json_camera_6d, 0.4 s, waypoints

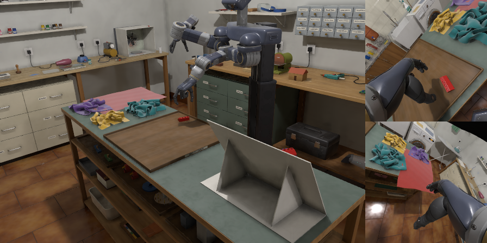R -22 -524 2240, 5 92 39, -97 13 -20, 96, tips 15 -12 123, 21 106 124, 4 106 125, -13 107 122, -28 104 102. L 10 -117 1733, 4 92 39, 94 -17 29, 75, tips 15 -2 124, 24 -92 125, 7 -92 125, -10 -40 66, -22 -40 59. Base. Camera 707, -5 -92 -39
{"right": {"position": [-0.022, -0.524, 2.240], "rotation": [0.232, 0.370, -0.900, -0.972, 0.132, -0.196], "gripper": 0.096, "thumb": [0.015, -0.012, 0.123], "index": [0.021, 0.106, 0.124], "middle": [0.004, 0.106, 0.125], "ring": [-0.013, 0.107, 0.122], "little": [-0.028, 0.104, 0.102]}, "left": {"position": [0.010, -0.117, 1.733], "rotation": [-0.336, -0.357, 0.872, 0.941, -0.168, 0.293], "gripper": 0.075, "thumb": [0.015, -0.002, 0.124], "index": [0.024, -0.092, 0.125], "middle": [0.007, -0.092, 0.125], "ring": [-0.010, -0.040, 0.066], "little": [-0.022, -0.040, 0.059]}, "base": [0.000, 0.000, 0.000]}

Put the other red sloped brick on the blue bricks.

{"right": {"position": [-0.023, -0.523, 2.240], "rotation": [0.232, 0.370, -0.900, -0.972, 0.133, -0.196], "gripper": 0.096, "thumb": [0.015, -0.012, 0.123], "index": [0.021, 0.106, 0.124], "middle": [0.004, 0.106, 0.125], "ring": [-0.013, 0.107, 0.122], "little": [-0.028, 0.104, 0.102]}, "left": {"position": [0.007, -0.069, 1.784], "rotation": [-0.344, -0.353, 0.870, 0.938, -0.173, 0.301], "gripper": 0.075, "thumb": [0.015, -0.003, 0.124], "index": [0.024, -0.092, 0.125], "middle": [0.007, -0.092, 0.125], "ring": [-0.010, -0.040, 0.066], "little": [-0.022, -0.040, 0.059]}, "base": [0.000, 0.000, 0.000]}
